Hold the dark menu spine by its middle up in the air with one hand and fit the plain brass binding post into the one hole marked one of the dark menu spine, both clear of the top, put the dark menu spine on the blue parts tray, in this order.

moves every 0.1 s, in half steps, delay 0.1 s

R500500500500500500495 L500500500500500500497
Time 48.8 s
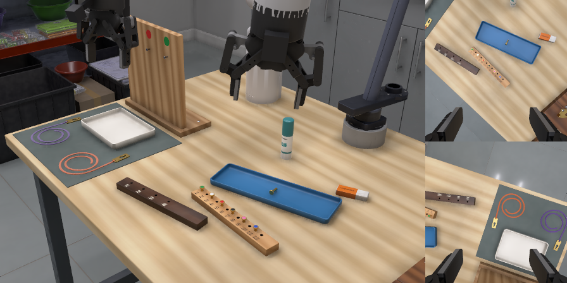C529 R444591504495599486415503553085e491480573 L520580430491599512599510486085e599473432

R514504496 L494504503502496501500
R534508489498500499485 L484512509504490500491
R561514477494500499500 L470524518507482499500
R583522470492502498489 L457532524509474500492
R599526466492502498500 L447538530511468501500
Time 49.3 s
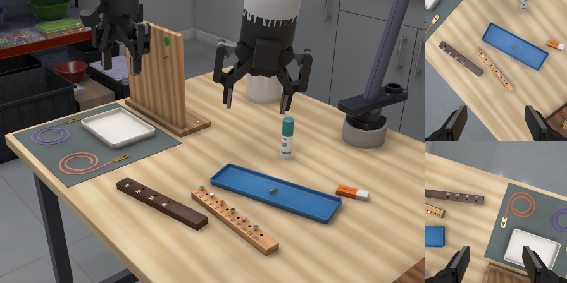C529 R454594500496599483415505553067e494479573 L515584433490598515599511497073e596474430

R605526462491502500488 L438544534512464502492
R608528461491502500500 L434546537512462502500
R608528461492502498488 L434548537514462503493
R607528463492502498500 L438550534514462503500
R608530461490502497492 L441556532514462503500
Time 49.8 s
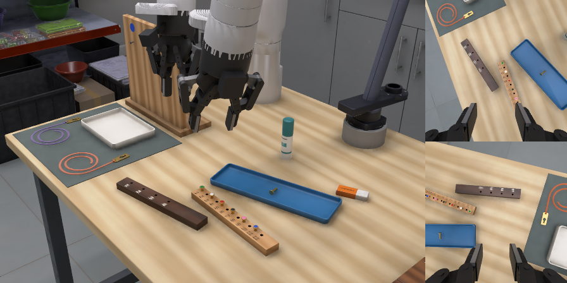C529 R483602489497597476417511554037e503476569 L497597442483596522594509533053e581479427

R604534464490502497500 L445560529512464502500
R601540467490502497500 L451566528512464502500
R593546469491502500500 L457564524511468504500
R585548470491502500500 L465562517510472503500
R580550471490502497500 L471560516510474503500
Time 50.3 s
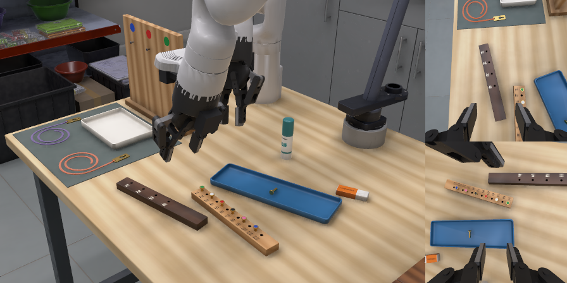C529 R508612481498595469418516555030e510477558 L485612449475593526580505560053e565487426

R571550475492502498500 L474554513508476502500
R564548478492502498500 L477546512506480501500
R552540481493502501500 L481534510505486503500
R537530486495502502500 L487526507504490502500
R521516491 L494514503501494503500
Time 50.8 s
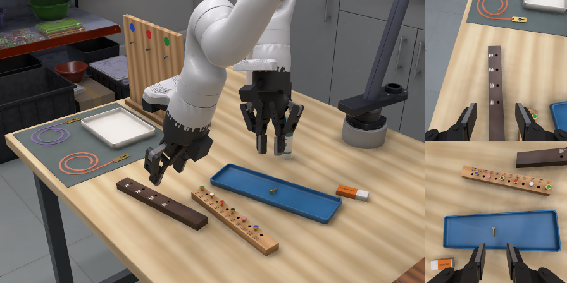C529 R529626473499592462420522555030e524481540 L477627453469591527565500576053e555495425

hold
R501500498 L500500500
hold
hold
R495512488508498502500 L495514504
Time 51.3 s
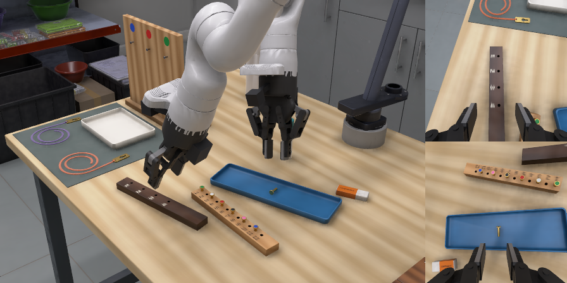C529 R530627473499592461420522556030e529482538 L477628454467591527564500577053e554496425

R491528475520496504500 L488532509
R490538469528496507500e483538436 L486544513
R489538466530496508500e502546430 L484536512500498500500
R493540467530494508500e513552427 L487534511
R495540477522496505500e512546441 L490534510500500500500
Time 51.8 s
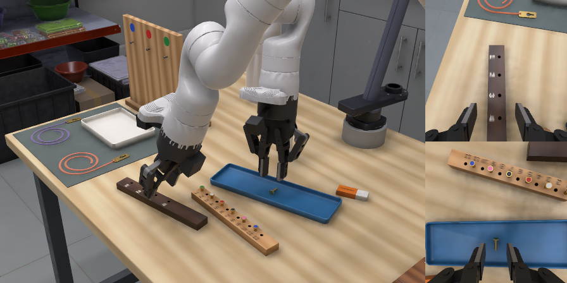C529 R528635465495598482417506556030e527490526 L474636456467591527563500578053e548501425

R497536489511498504500 L489532508
R498526495 L492520507
R501514498500500500470 L495510504500500500460
L497504501500500500460
R500502500 L500502500500500500460
